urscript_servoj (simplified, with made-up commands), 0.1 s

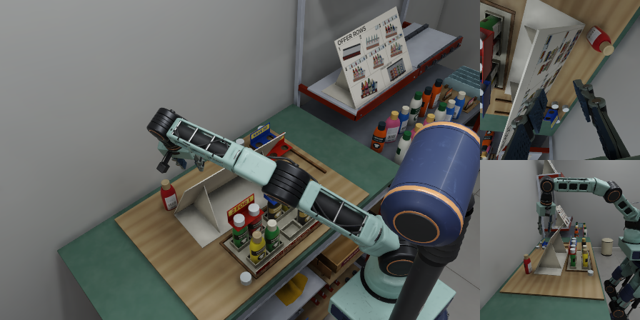R joints -44 50 -41 43 8 87 -110, 649 212 308, 23 -32 -92, 80 59 -1, 48. Torso joints 373. Base. Camera -199 662 1239, 57 -43 -70, -65 -76 -6
servoj([-0.7622, 0.8733, -0.7169, 0.7537, 0.1414, 1.5110, -1.9164])
rq_move(167)
set_torso([0.373])
set_base([0.000, 0.000, 0.0000])

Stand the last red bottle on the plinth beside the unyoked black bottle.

servoj([-0.7950, 0.8637, -0.6686, 0.8841, 0.0812, 1.2380, -2.1382])
